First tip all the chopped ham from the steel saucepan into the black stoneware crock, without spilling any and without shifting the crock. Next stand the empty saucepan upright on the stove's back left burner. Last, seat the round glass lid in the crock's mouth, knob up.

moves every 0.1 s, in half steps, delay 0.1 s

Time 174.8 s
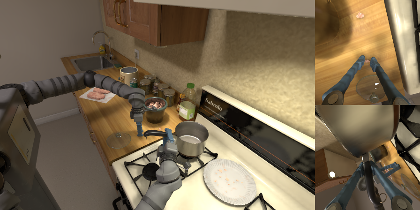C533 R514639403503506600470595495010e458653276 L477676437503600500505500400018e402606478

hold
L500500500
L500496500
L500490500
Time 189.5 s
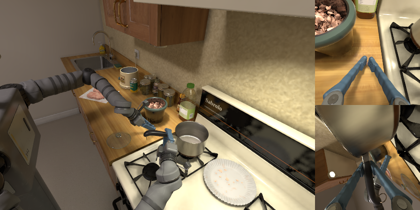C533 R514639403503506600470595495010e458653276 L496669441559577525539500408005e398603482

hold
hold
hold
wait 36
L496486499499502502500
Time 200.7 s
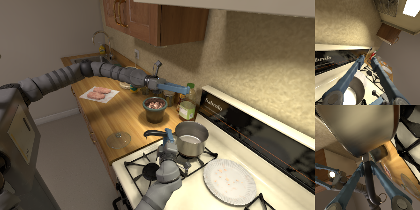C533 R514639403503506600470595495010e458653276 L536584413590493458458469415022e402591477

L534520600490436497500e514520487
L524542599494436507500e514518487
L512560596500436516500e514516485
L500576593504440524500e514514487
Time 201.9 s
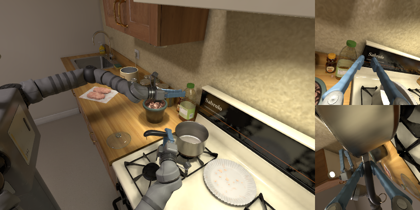C533 R514639403503506600470595495010e458653276 L534613449591521537540482410022e407597473

L473540516508488523500
L481530509508492519500
L488518507
hold
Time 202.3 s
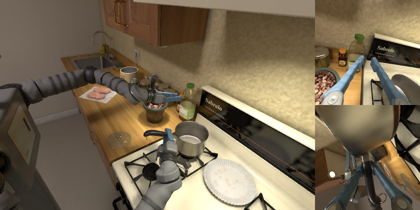C533 R514639403503506600470595495010e458653276 L531619451586529543547491412022e407597472

hold
L498500501500498500500
hold
L500500500
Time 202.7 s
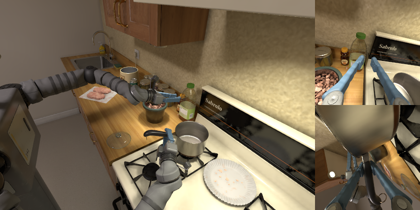C533 R514639403503506600470595495010e458653276 L530620451584531544548493413022e407597472

hold
L500504500500500500503
L499518498500498500503
L499538498499496498503
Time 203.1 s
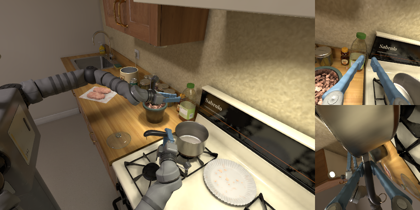C533 R514639403503506600470595495010e458653276 L530621451584531545549493413022e408597472

L499570498500494494503
L497596497498492491500
L497616497499490489500
L499622498499490487500
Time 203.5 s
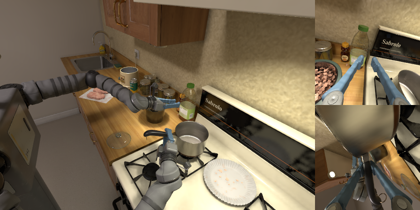C533 R514639403503506600470595495010e458653276 L530631451583529547551491415025e408603471

L505620505499488487500
L510614517501488490500
L516602527500490492500
L520592534500490492540
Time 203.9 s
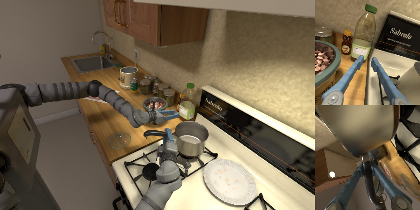C533 R514639403503506600470595495010e458653276 L531650452582524552556488418025e410616466

L523580539498492493540
L527566540499494496540
L529548539499496498540e513514473
L530534537501498498540
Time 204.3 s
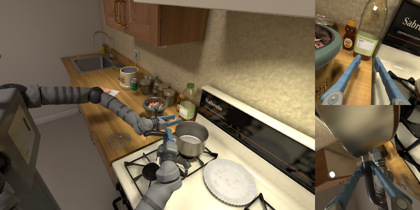C533 R514639403503506600470595495010e458653276 L534662458580521556559485421057e412624461

L528522534501500498540
L527514532500500500540
L522510526500500500524
L518506519
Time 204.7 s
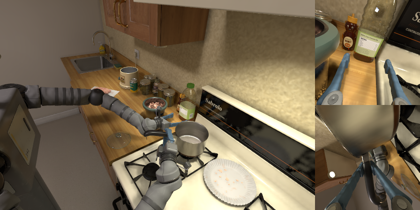C533 R514639403503506600470595495010e458653276 L539666464580521556559485421119e414625458

L512502511
L509502506
hold
L502500501
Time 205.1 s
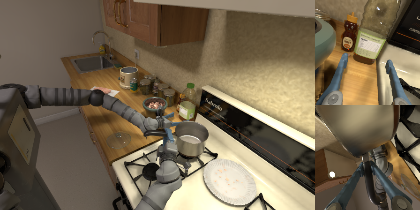C533 R514639403503506600470595495010e458653276 L541667466580521556559485421124e415625455

hold
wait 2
L501500502
L503500505
L506500508500502500500
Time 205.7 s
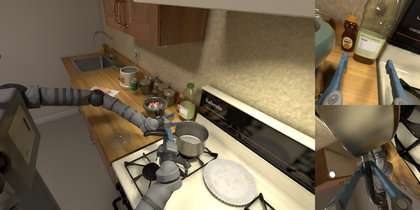C533 R514639403503506600470595495010e458653276 L541667466580521556559485421124e415625455

L508502508
L510502511502502501500
L510502509501502502500
L510502511501502502500
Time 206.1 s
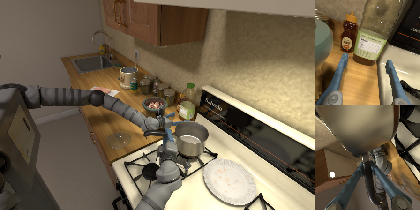C533 R514639403503506600470595495010e458653276 L543667468581521556559485420124e415625455

L510502511501502502500
L510504511502504501500
L510502511
L510502511502502501500
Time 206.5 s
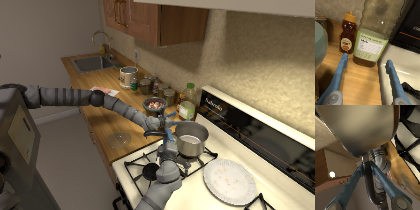C533 R514639403503506600470595495010e458653276 L544668469581521555558487419124e416625454

L510502511502502501500
L510502511
L510502511501502502500
L510502511
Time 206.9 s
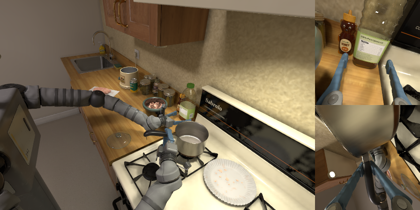C533 R514639403503506600470595495010e458653276 L546668471582520554557488419124e416625453

L510502509
L510500511
L510500511
L510500511
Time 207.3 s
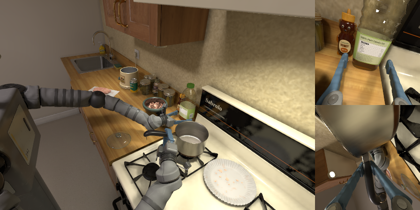C533 R514639403503506600470595495010e458653276 L547668473582521554557488418124e417625451

L510500511
L510500509
L510500509
L510500509
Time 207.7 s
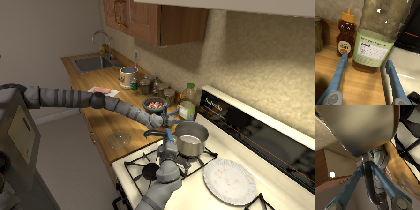C533 R514639403503506600470595495010e458653276 L549668474582521554557488418124e418625448

L510500509
L510500509
L508500508
L506500508
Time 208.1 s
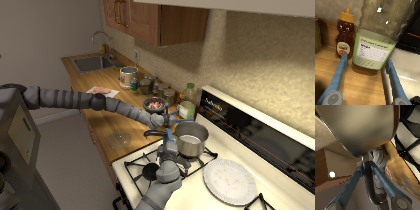C533 R514639403503506600470595495010e458653276 L551668475582521554557489419124e419626446

L505500505
hold
hold
L502500501
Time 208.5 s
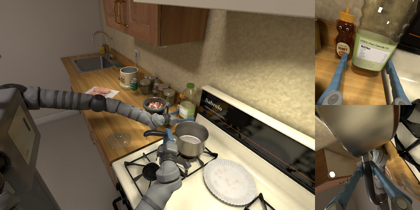C533 R514639403503506600470595495010e458653276 L551668476581521554557489419124e420626443

hold
hold
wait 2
L499502502498500499500
L499504502496500501500
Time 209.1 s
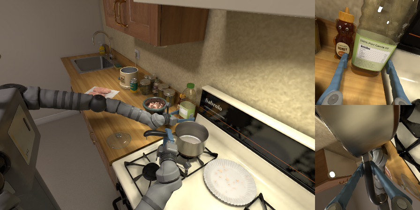C533 R514639403503506600470595495010e458653276 L552669476581521554557488419124e420626443

L501506502493500502500
L501508502493500502500
hold
L500506500
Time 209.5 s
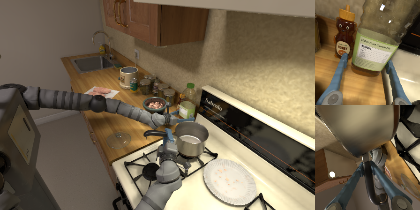C533 R514639403503506600470595495010e458653276 L552669477581523554558487419124e420626442

L500506500
L500506500498502499500
L500500500500500500500
hold
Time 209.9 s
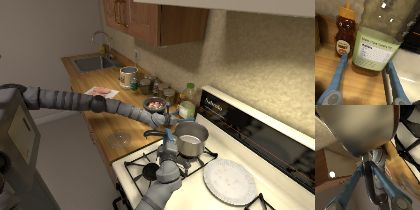C533 R514639403503506600470595495010e458653276 L552670477581524554558487420124e420627442

hold
hold
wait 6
L500500500498502499500
L499500498
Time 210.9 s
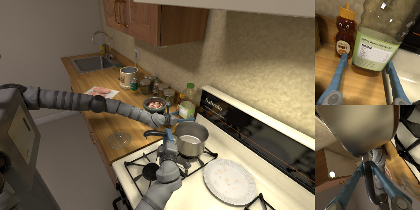C533 R514639403503506600470595495010e458653276 L552670477581524554558487420124e420627442

L497500497
L493500494
L492502492
L492502492
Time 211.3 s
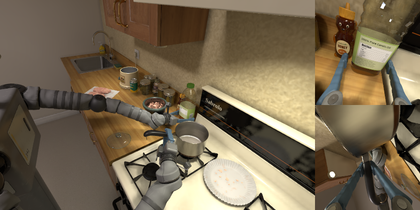C533 R514639403503506600470595495010e458653276 L551670476581524553557486419124e420626444

L492502490
L492502490
L490502489
L490504489
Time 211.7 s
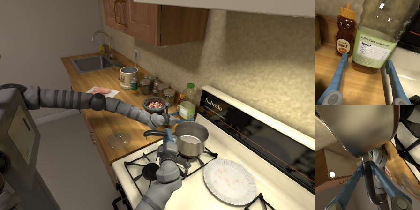C533 R514639403503506600470595495010e458653276 L550670475581524553557487419124e419626446

L491502487
L491502487
L489502487
L488502489
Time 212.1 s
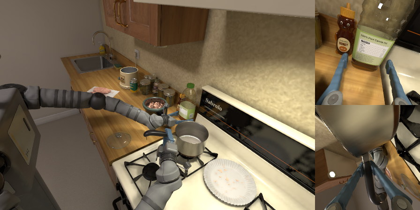C533 R514639403503506600470595495010e458653276 L549670473581524553557487419124e418626449

L490502489
L490500489
L490500489
L490500489
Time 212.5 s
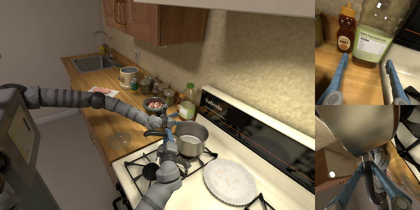C533 R514639403503506600470595495010e458653276 L547671471581524553557486419124e417626450

L490500489
L492500490
hold
hold
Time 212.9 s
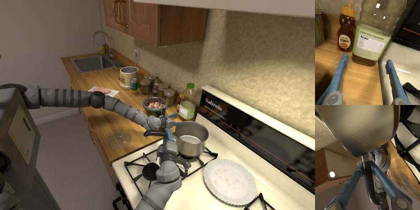C533 R514639403503506600470595495010e458653276 L546671469581524553557486419124e416626452

L499500498
hold
hold
hold
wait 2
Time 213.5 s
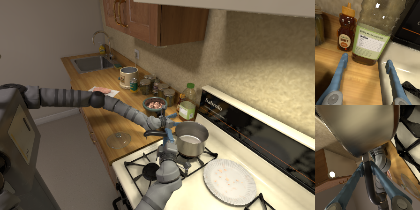C533 R514639403503506600470595495010e458653276 L545671469581524553557486419124e416626452

hold
L498498499
L496496499
L492494498
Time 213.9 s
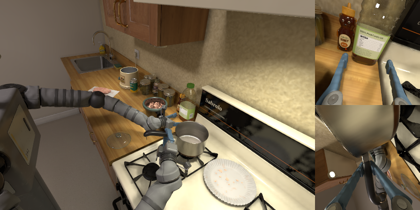C533 R514639403503506600470595495010e458653276 L545671469581524553557486419124e416626452

L490492497501498498500
L488492499501496498500
L487492501501494496500
L486492505503494497500
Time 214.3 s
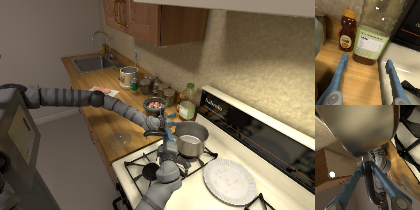C533 R514639403503506600470595495010e458653276 L544669469580524554558486420124e415626454

L488494505503494497500
L491494504503494497500
L493496502
hold
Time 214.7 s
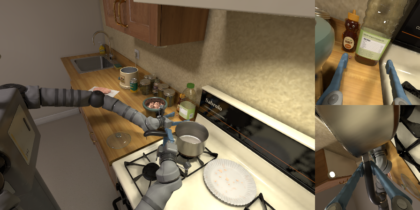C533 R514639403503506600470595495010e458653276 L542669469579521557560486422124e415627454

L498498501
hold
hold
hold
L504498501
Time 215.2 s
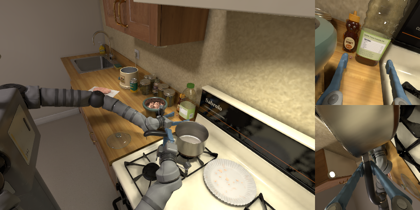C533 R514639403503506600470595495010e458653276 L542668469579521558561486422124e415627455

L509498504499502502500
L515498506499504504500
L520498509498506506500
L522500510
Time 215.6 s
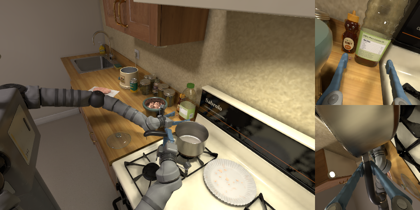C533 R514639403503506600470595495010e458653276 L543668470579522557560486421124e415626454

L524500512497506505500
L522500512
L519498513
L517500513
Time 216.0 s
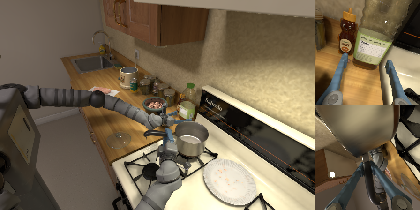C533 R514639403503506600470595495010e458653276 L547668472580525554558487420124e417625451

L517500513
L517500515
L517500513
L513500512
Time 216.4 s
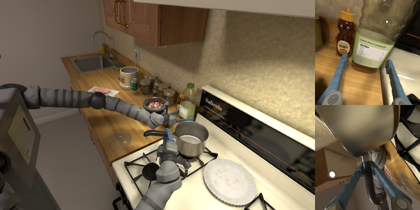C533 R514639403503506600470595495010e458653276 L550668474580525554558487420124e418625448

L510500509
L507500506
hold
hold
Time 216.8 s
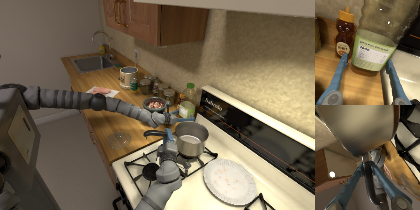C533 R514639403503506600470595495010e458653276 L551668476580525554558487420124e420625445

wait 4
L500502500
L500502500498500501500
L500504500497500503500
L500504500495500503500
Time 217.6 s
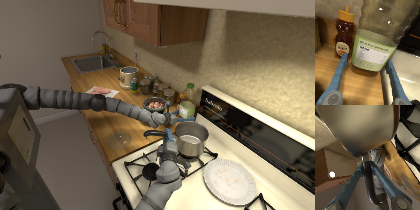C533 R514639403503506600470595495010e458653276 L552669476580526554558487420124e420625444

L502504501495500503500
L502506501495500505500
L502506501495500505500
L500506500495500505500
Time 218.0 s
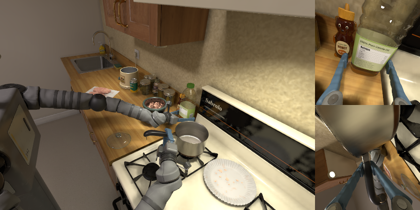C533 R514639403503506600470595495010e458653276 L552669476580529553558486420124e420625443

hold
L500504500
L500504500
L500506500498500499500
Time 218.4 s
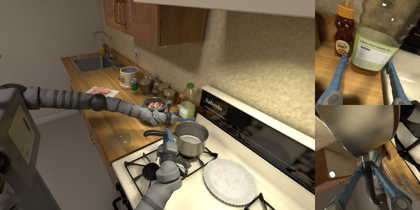C533 R514639403503506600470595495010e458653276 L552670476579531553559485420124e420625443

hold
L500506500
hold
L501504498
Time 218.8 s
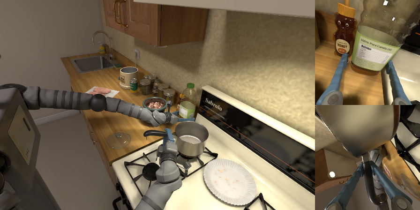C533 R514639403503506600470595495010e458653276 L552671476579531553559485420124e420625442

L501504498
L501504498
L501506498
L500500500
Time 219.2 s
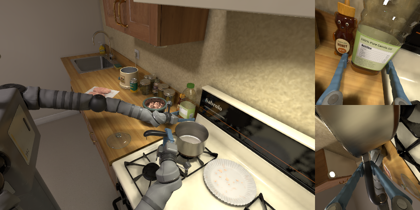C533 R514639403503506600470595495010e458653276 L552671476579531553559485420124e421625442

hold
hold
hold
hold
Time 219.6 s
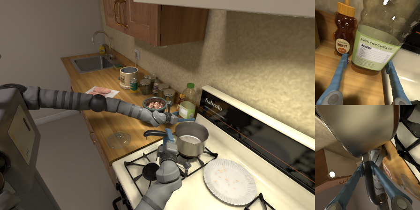C533 R514639403503506600470595495010e458653276 L552671476579531553559485420124e421625442

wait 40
L501500498
L502500499
L503500497
L503500497
L502500494
